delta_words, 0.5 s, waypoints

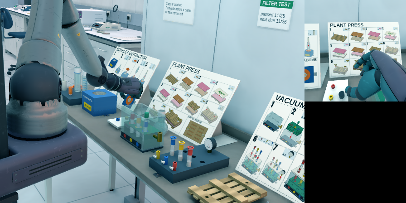R -56 399 1395, 10 72 68, 94 -29 17, 33, tips 15 13 124, 15 80 125, 6 43 74, -10 40 66, -21 39 60. Base. Camera 1340, 2 29 96, 100 -7 0

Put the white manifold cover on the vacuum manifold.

R left 3 down 25 away 34 tipaway 2 cw 36 tipleft 9 close 1t500500500i500500500m500500500r500501499l500500500 B500500500
